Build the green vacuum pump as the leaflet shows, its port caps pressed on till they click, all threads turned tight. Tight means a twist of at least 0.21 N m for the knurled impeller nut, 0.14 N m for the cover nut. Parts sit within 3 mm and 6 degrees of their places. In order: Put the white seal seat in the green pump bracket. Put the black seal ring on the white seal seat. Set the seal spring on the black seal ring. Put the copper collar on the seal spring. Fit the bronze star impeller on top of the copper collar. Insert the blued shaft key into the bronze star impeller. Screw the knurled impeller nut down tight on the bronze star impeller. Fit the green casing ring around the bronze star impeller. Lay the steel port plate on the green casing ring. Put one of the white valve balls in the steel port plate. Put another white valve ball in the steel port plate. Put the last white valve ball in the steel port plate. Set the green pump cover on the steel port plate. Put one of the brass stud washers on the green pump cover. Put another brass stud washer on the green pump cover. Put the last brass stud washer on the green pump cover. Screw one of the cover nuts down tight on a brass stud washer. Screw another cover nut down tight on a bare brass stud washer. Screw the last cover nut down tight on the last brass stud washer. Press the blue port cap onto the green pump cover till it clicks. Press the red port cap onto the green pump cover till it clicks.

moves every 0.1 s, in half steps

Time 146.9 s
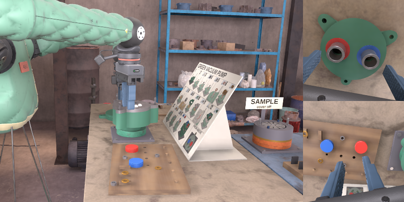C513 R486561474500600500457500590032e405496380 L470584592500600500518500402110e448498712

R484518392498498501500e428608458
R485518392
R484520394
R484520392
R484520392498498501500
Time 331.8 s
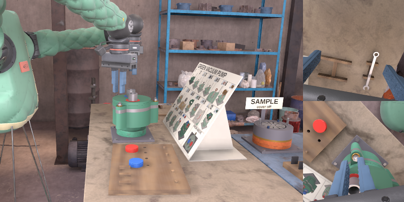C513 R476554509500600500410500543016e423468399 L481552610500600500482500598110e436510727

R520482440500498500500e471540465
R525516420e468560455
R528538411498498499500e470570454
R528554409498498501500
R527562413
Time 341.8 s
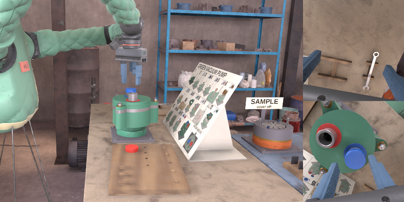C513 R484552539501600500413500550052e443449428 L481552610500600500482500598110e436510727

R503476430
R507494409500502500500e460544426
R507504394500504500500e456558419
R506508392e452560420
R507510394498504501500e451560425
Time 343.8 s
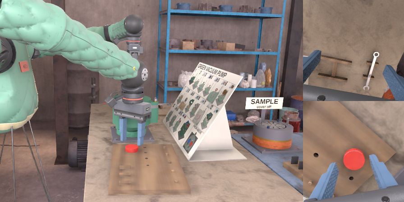C513 R489590484500600500416500554056e420489388 L481552610500600500482500598110e436510727

hold
hold
R499496502
hold
R497494503
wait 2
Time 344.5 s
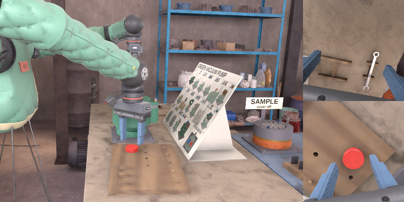C513 R489590484500600500416500554056e420489388 L481552610500600500482500598110e436510727

R498500501
R499512502500502500500
R499524502
R499530502
R498528501
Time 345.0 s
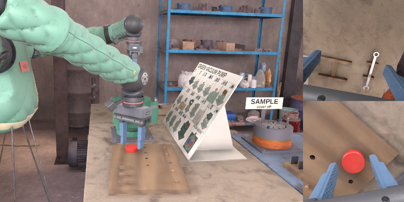C513 R489594484500600500417500555056e422489389 L481552610500600500482500598110e436510727

R498514501
R496502501499500498474
hold
hold
hold
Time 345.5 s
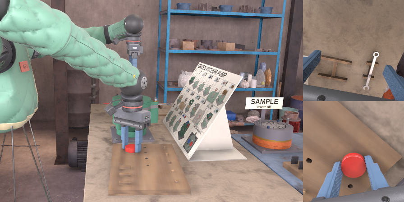C513 R489597484500600500417500555040e423490389 L481552610500600500482500598110e436510727

hold
hold
R498492501
R498470501
R499442502
R498414507e487482499
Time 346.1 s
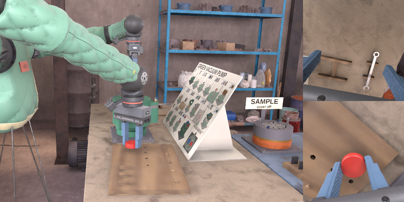C513 R489591484500600500417500555039e421489388 L481552610500600500482500598110e436510727

R498400513e488476501
R496396522e497464511
R497396532500498500500e506452521
R498398542e515444529
R495404549e520442534
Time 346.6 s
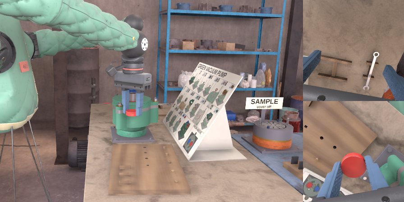C513 R489566490501600500416501554039e417480390 L481552610500600500482500598110e436510727

R495416562500498500500e531436543
R494432574500496500500e545434556
R494454589e559434568
R495468599500496500500e568436578
R493484600
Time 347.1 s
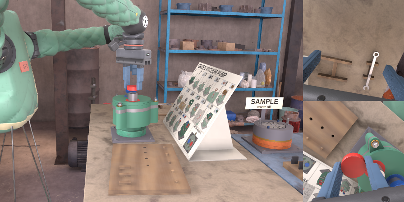C513 R488551510501600499415501552039e427463404 L481552610500600500482500598110e436510727

R493494591502496501500
R494508564
R494514537502498499500
R496512514
hold
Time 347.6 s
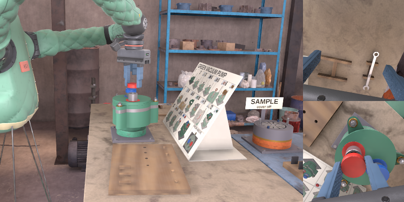C513 R487553525500600500414500551039e436456416 L481552610500600500482500598110e436510727

R498498501500500500500
R498496501
R498498501
R498508501
R498518499
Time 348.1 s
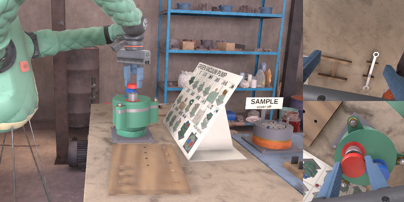C513 R487554525500600500414500550039e437456416 L481552610500600500482500598110e436510727

R498520499
R498518499
R498516501
R496516501
R496516501e521514507
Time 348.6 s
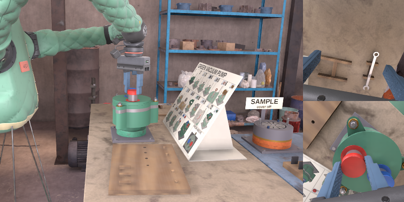C513 R487559524500600500414500550039e439458417 L481552610500600500482500598110e436510727

R498516501
R498514501
R498518501
R498520501
hold
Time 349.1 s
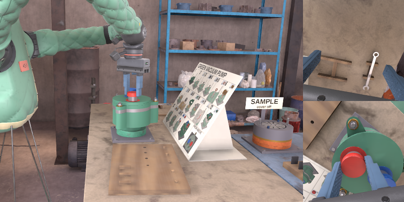C513 R487561524501600500414501550039e440458417 L481552610500600500482500598110e436510727

hold
hold
R498514501
R498506501
R498500501
R498494501
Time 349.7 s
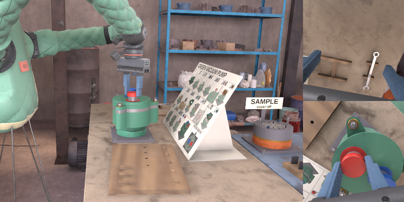C513 R487561524500600500414500550039e440458417 L481552610500600500482500598110e436510727

R498492501
hold
hold
hold
R496496501
hold
hold
hold
R498498501
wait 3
R498498501500500500512
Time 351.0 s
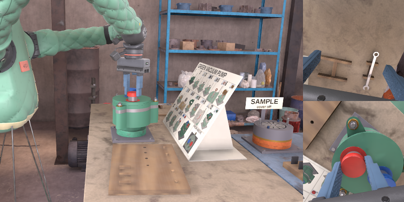C513 R487561524500600500414500550039e440458417 L481552610500600500482500598110e436510727

hold
hold
hold
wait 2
R496496501
R496478501
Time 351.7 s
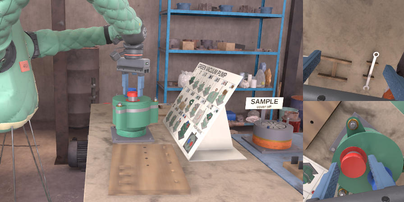C513 R486561524500600500414500550051e440458417 L481552610500600500482500598110e436510727

R498448501
R502432493
R505436480500500500528
R511458457
R520478432e473534456
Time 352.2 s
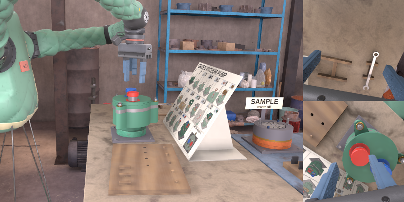C513 R488547519500600500414500550064e432456412 L481552610500600500482500598110e436510727

R526490411e467548445
R529494400e466554445
R529494398e465552450
R530494402e466548454
R525494414e471540465
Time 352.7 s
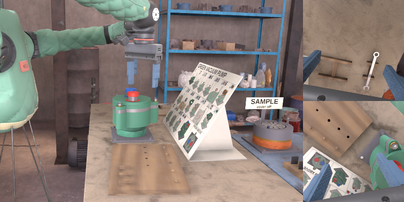C513 R497547493500600501414500550079e420470396 L481552610500600500482500598110e436510727

R520494434e483528478
R510496464e498514494
R504496486e507502502
hold
hold
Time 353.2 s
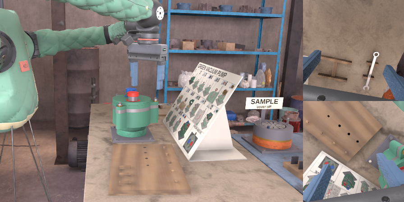C513 R499546486500600500414500550079e416474392 L481552610500600500482500598110e436510727

hold
hold
hold
hold
hold
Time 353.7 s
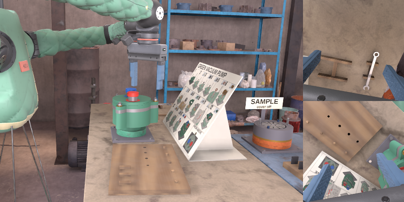C513 R499546486500600500414500550079e416474392 L481552610500600500482500598110e436510727

hold
hold
hold
hold
hold
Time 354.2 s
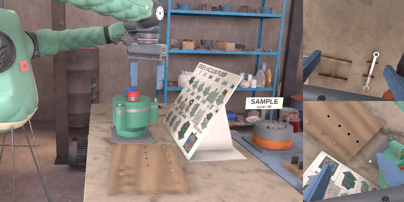C513 R499546486500600500414500550079e416474392 L481552610500600500482500598110e436510727

done
